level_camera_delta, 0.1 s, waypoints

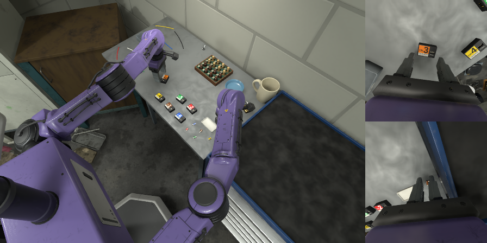R 140 795 408, 3 100 1, 43 0 -90, 17. L -149 790 716, 0 100 0, -36 0 -93, 58. Camera 824, -4 87 49, 100 5 0

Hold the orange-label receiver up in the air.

R504510500 L501509501500500500500
